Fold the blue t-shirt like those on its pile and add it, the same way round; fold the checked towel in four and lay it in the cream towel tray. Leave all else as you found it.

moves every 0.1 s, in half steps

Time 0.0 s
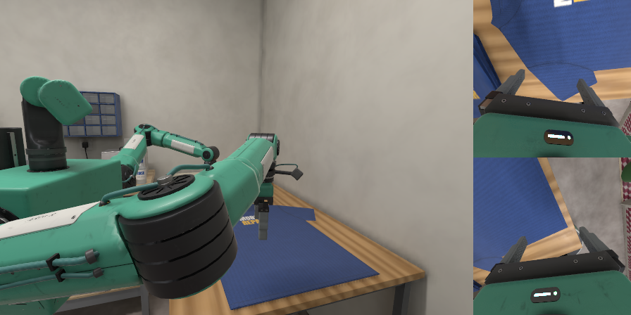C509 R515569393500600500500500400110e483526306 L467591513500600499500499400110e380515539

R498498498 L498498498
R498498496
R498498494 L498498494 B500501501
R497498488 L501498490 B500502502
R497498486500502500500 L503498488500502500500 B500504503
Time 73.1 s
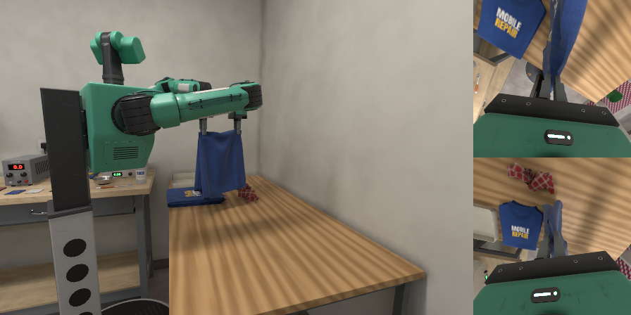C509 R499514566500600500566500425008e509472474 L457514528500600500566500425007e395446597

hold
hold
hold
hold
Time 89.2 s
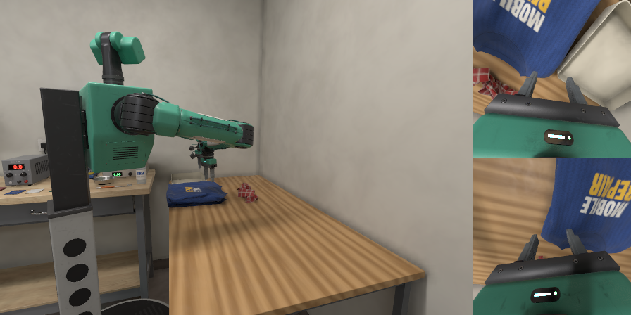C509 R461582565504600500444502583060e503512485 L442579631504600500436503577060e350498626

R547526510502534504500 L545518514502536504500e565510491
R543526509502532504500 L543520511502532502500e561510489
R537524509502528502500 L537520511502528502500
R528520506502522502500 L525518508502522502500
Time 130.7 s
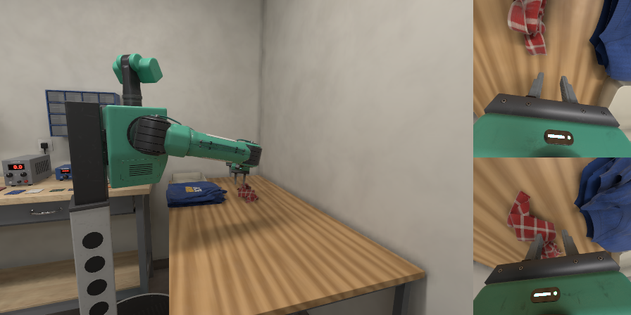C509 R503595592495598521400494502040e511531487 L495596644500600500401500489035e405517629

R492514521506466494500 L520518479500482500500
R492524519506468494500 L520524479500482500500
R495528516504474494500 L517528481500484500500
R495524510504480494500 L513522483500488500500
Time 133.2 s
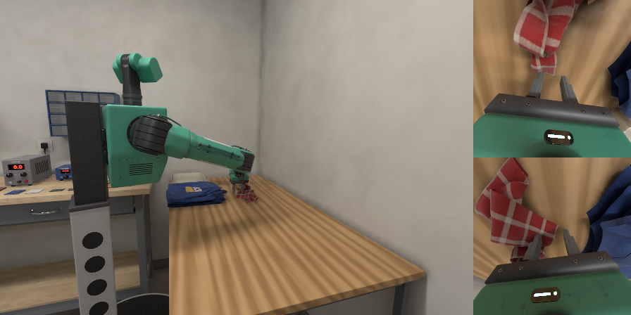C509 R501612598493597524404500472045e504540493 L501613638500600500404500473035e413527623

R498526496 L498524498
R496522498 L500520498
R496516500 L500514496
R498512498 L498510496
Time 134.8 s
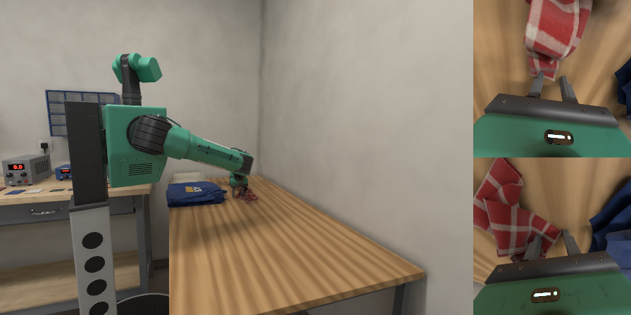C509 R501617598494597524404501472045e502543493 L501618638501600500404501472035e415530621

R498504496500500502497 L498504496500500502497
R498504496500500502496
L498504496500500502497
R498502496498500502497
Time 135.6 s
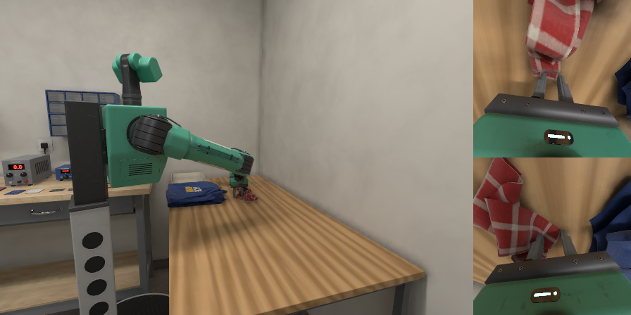C509 R501617597494597525404501473033e503543493 L502618638500600500404500472023e415531620

R498502496 L496504498500500500497
R498502496498500502497
L496504498500500502497
R496502496500500500497
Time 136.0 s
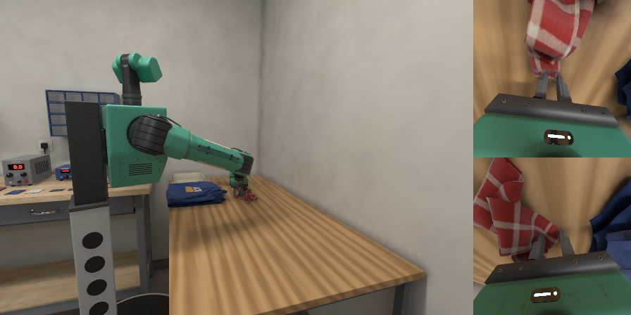C509 R501617597494597524404501472027e503543493 L502618638501600500404501472019e415531621

L496504496500500502497
R498502498500500502497
R498502498 L496506498500500502497
R496502498498500502497
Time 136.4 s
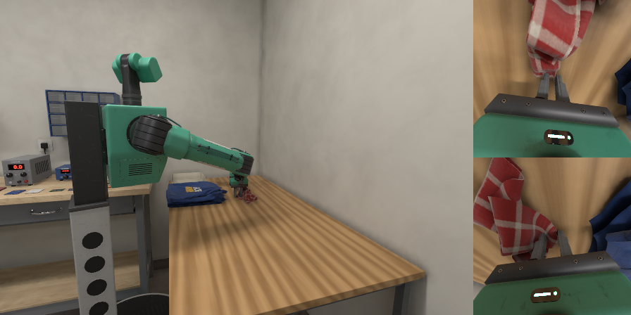C509 R501617597494597524404501472022e503543493 L502618638500600500404500472014e415531620

L496504498500500502497
R498502498500500502497
L496506498500500500497
R496502496500500500497
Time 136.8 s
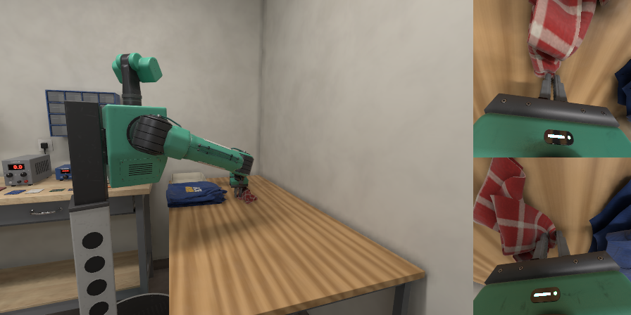C509 R501617597493597524404500472016e503543493 L502618638501600500404501472007e415531621

L496504498500500502497
R498502498500500502497
hold
R498502496500500502497
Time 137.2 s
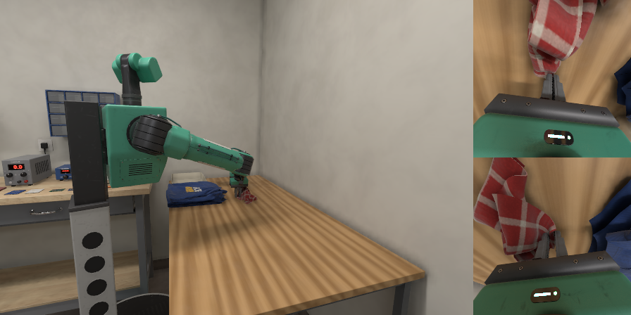C509 R501617597493597524404500472010e503543493 L502618638500600500404500472003e415531620

hold
R498502498500500500497 L496506498502500500508
hold
R496502498500500500497
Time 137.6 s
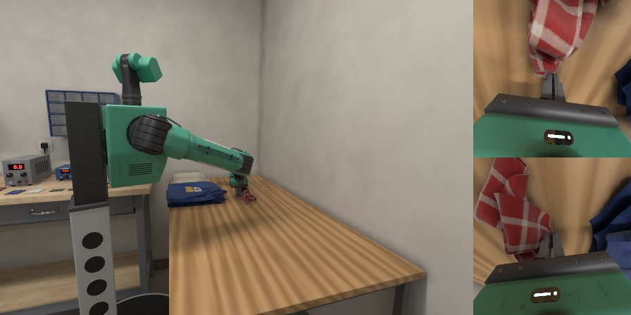C509 R501617597494597524404501472003e503543493 L502618638501600500404501472003e415531621

hold
hold
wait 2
L496504498500500502490
hold
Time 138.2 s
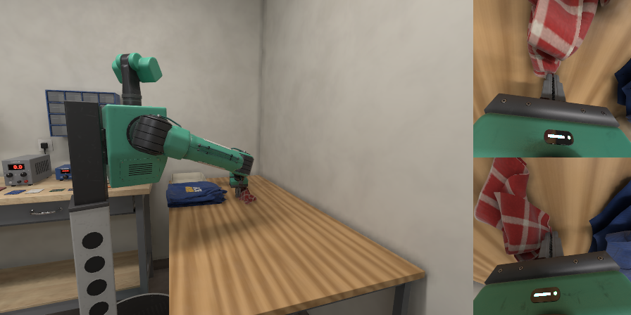C509 R501617597494597524404501472003e503543493 L502618638500600500404500472002e415531621

hold
hold
hold
R500486494 L496488498
R503468490 L496470498
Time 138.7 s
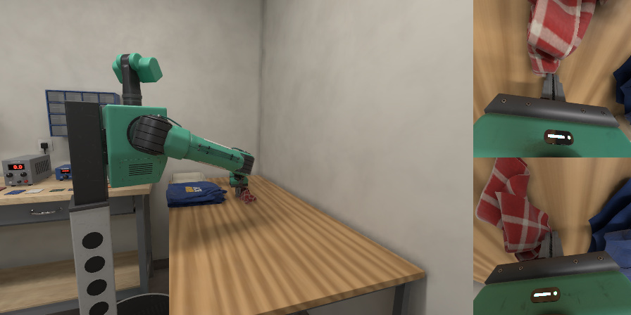C509 R501616597494597524404501472003e503542492 L501617638500600500404500472002e415530621

R507446488 L496444496e495468510
R509430485 L495426492e493458513
R510422481 L495416492
R510424479 L497418492
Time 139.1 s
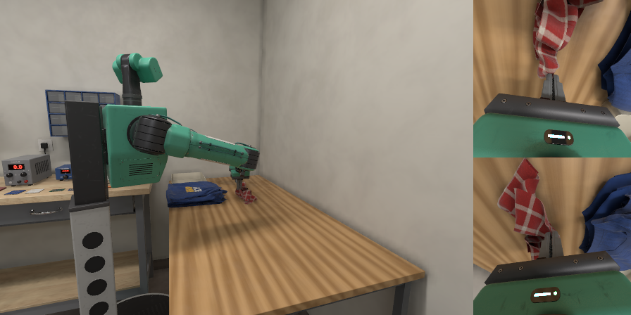C509 R503601594494597525404501472003e509536488 L501602637500600500404500472002e411522625

R510424479498500500500 L499420492
R510424479496500500500 L497424490500500498500
R510424477494500496500 L495422490e487462509
R508426473494500494500 L495422490500500496500e491458507
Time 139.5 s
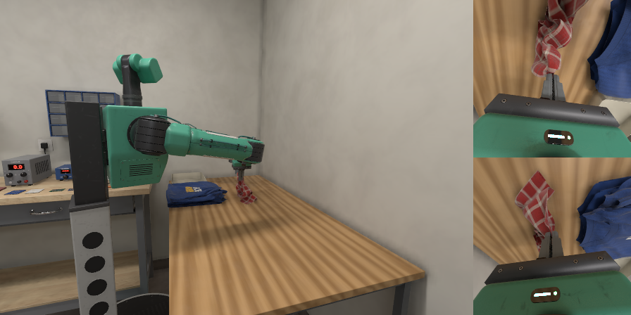C509 R505587590495597522404502472003e513527485 L500588636501600500404501472002e407514628

R508424473494500494500 L497422486502502496500
R512424471494502494500 L497422486502500496500
R510428471492502493500 L497426484500500496500
R510426471492500493500 L497424484500500496500
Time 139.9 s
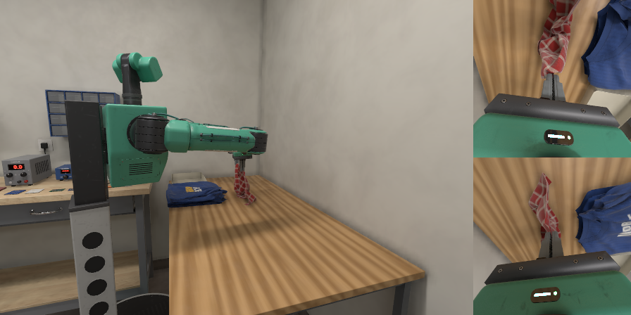C509 R508570584501598517404506473003e516517482 L500569633505600501404505472002e404506630

R510426469492500493500 L495426484500500494500
R511428467494500494500 L495426482502500494500e492466501
R511428467494500494500 L498428480502500496500e496466498
R511428465492502493500 L498426478500500496500e500466496
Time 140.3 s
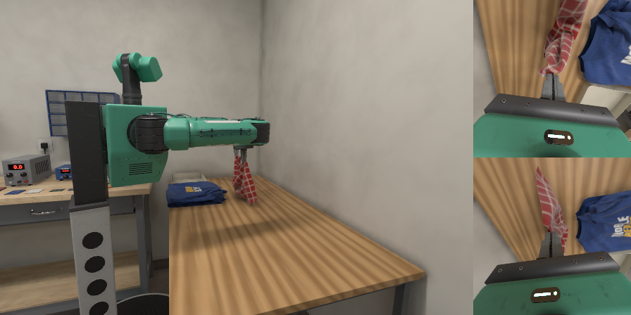C509 R510554578506599513404509473003e518507478 L499554630509600503404509472002e401498631

R511428463492502493500 L498428478500500496500
R511428463494500494500 L498430478502500496500
R511430463494500494500 L496432476502500496500
R511432461494500494500 L496432476500500496500
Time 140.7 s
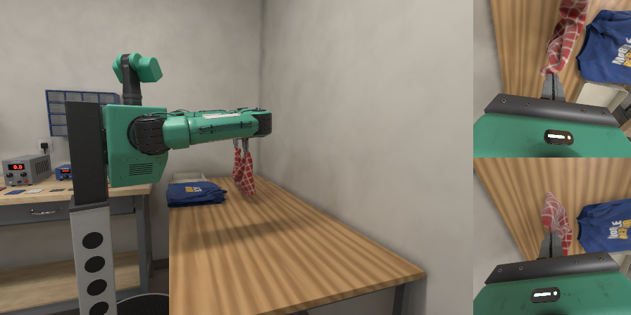C509 R513539570511599508405513473003e520498474 L499539625512599504405512472002e399492630

R509438463494500496500 L498438478500502496500
R509446467494500496500 L498448480502500496500
R508460475496502496500 L499460482
R503472482496502498500 L499472488500500498500e504484494
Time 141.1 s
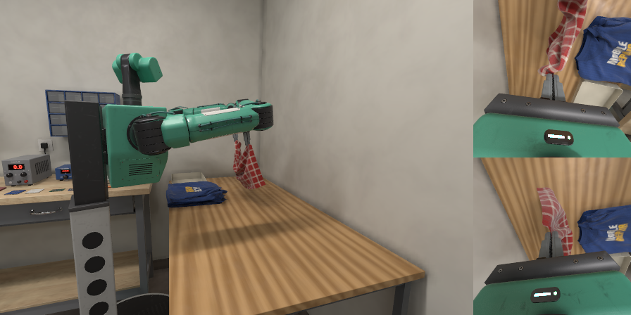C509 R515529564514599505405515473003e520491471 L498529622514599504405514472002e398487630

R501486490498500498500 L499486492
R500494496
L498498498
hold
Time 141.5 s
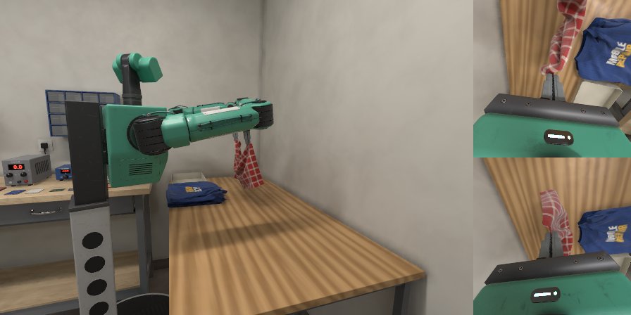C509 R515528564515599504405515472003e520490470 L498528622514599504405515472002e398486629

hold
hold
hold
hold
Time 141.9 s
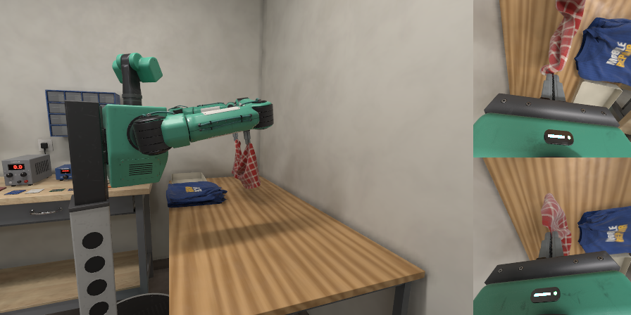C509 R515528564514599504405515473003e520490470 L498528622514599504405515472002e398486630

hold
hold
hold
hold
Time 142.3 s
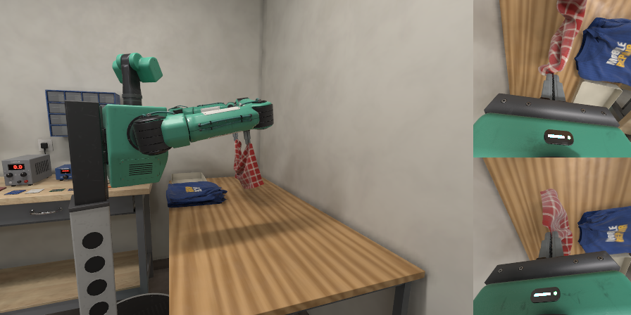C509 R515528564514599504405515473003e520490470 L498528622514599504405515472002e398486630

hold
hold
hold
hold
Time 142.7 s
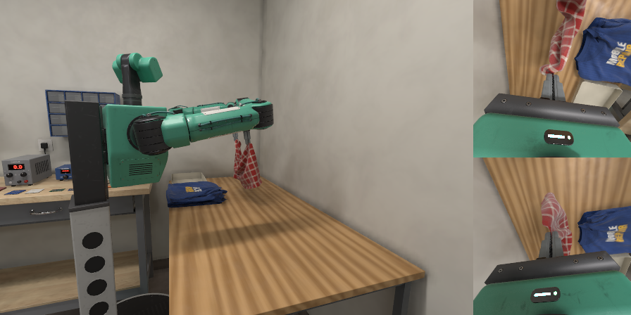C509 R515528564514599504405515473003e520490470 L498528622514599504405515472002e398486630

hold
hold
hold
hold
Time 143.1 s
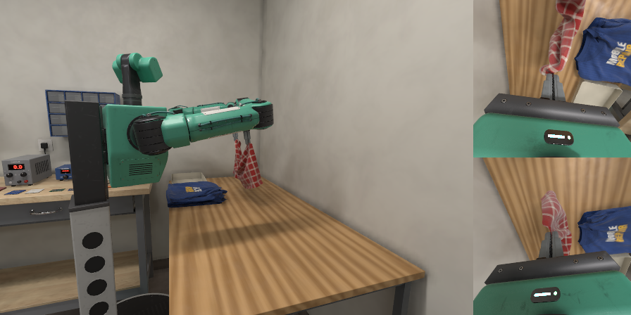C509 R515528564514599504405515473003e520490470 L498528622514599504405515472002e398486630

hold
hold
hold
hold
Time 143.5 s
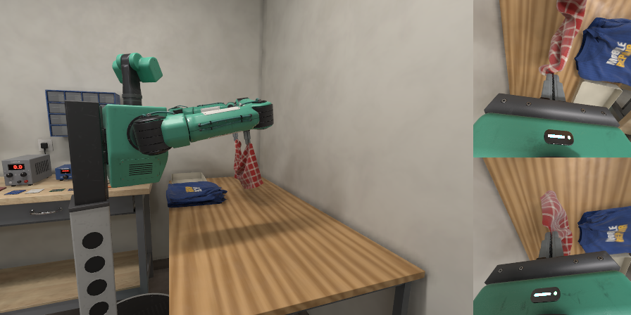C509 R515528564514599504405515473003e520490470 L498528622514599504405515472002e398486630

hold
hold
hold
hold
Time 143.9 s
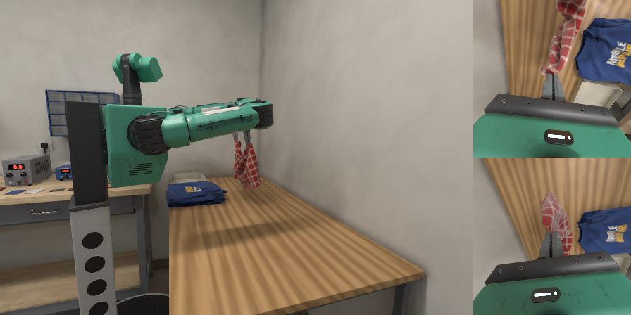C509 R515528564514599504405515473003e520490470 L498528622514599504405515472002e398486630

hold
hold
hold
hold
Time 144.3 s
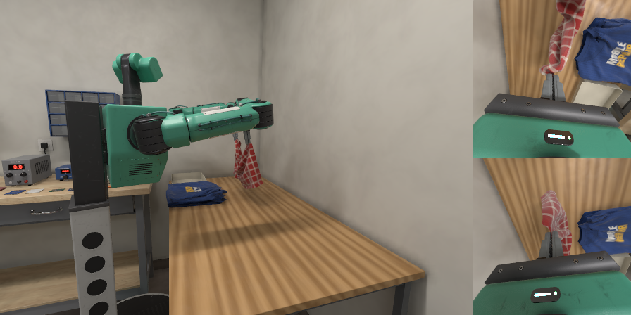C509 R515528564514599504405515473003e520490470 L498528622514599504405515472002e398486630

hold
hold
hold
hold
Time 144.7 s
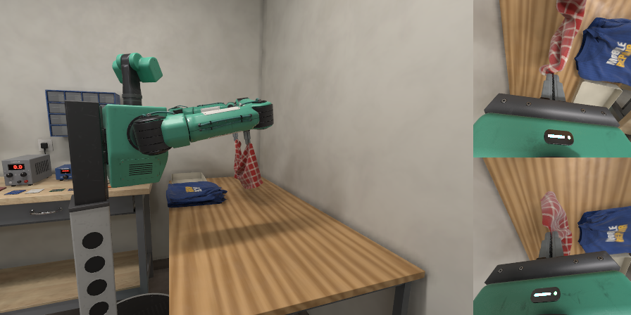C509 R515528564514599504405515473003e520490470 L498528622514599504405515472002e398486630

hold
hold
hold
hold
